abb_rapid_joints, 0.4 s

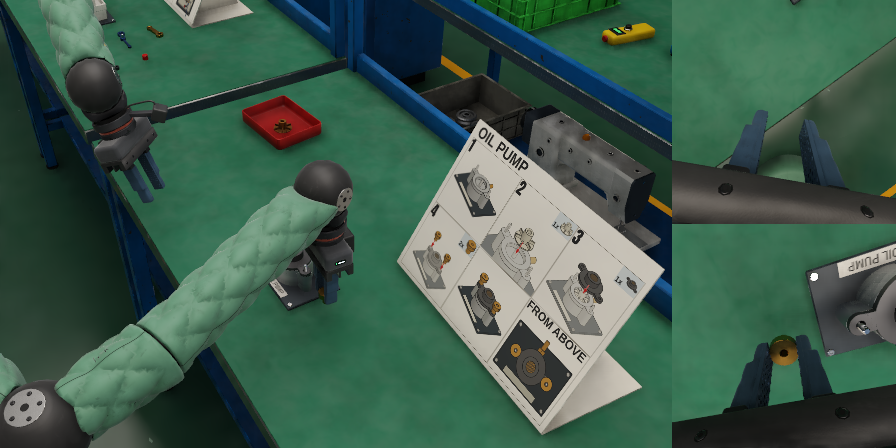R joints 90 58 -78 87 -91 101 -155, 844 -475 58, 0 0 -100, -8 100 0, 24. L joints 130 12 -110 112 107 -56 -124, 618 -198 136, 26 -21 -94, -62 -78 0, 32. Torso joints 468. Camera 535 -1366 966, 27 73 -63, 94 -35 -1
T_ROB_R: MoveAbsJ [89.5,57.7,-77.6,87.4,-91.3,101.5,-155.3], vmax, fine, tool0;
T_ROB_R: g_MoveTo 24.1;
T_ROB_L: MoveAbsJ [130.0,11.8,-110.4,112.0,106.6,-55.9,-124.0], vmax, fine, tool0;
T_ROB_L: g_MoveTo 31.7;
Set_torso [468.2];

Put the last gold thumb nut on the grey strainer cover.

T_ROB_R: MoveAbsJ [93.1,56.7,-78.4,87.4,-89.4,104.0,-155.4], vmax, fine, tool0;
T_ROB_R: g_MoveTo 0.0;
T_ROB_L: MoveAbsJ [130.2,11.9,-110.2,111.9,106.9,-56.1,-124.2], vmax, fine, tool0;
Set_torso [464.8];
